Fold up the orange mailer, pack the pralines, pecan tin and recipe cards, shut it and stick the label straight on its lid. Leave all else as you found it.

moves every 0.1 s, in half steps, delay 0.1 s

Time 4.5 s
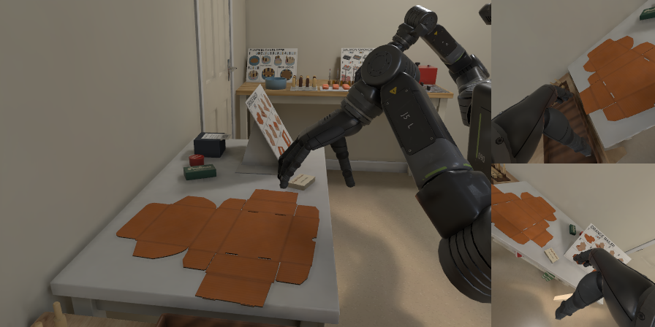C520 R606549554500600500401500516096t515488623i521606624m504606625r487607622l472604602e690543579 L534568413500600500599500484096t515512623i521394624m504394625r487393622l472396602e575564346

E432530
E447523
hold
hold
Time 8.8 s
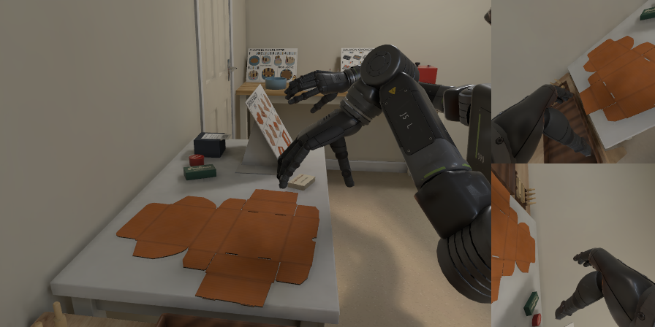C520 R546560523438572529427459445096t515488623i521606624m504606625r487607622l472604602e638558583 L534568413500600500599500484096t515512623i521394624m504394625r487393622l472396602e575564346

R549544464448532447500e459490486
R552538466456532450500
R550530470463530455500
R549524474472528460500
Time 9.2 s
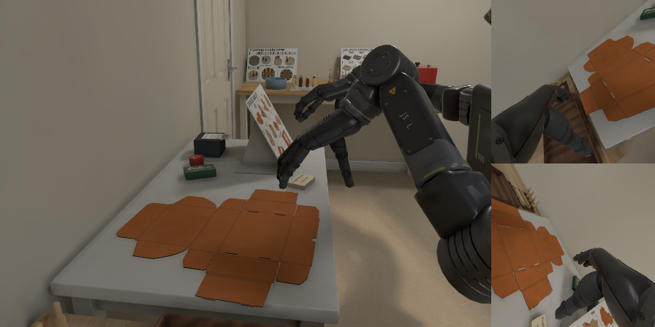C520 R556569516470595512407474474096t515488623i521606624m504606625r487607622l472604602e631557580 L534568413500600500599500484096t515512623i521394624m504394625r487393622l472396602e575564346

R547520479479526465500
R542514484483524468500
R537510488488520473500
R531506491491516481500
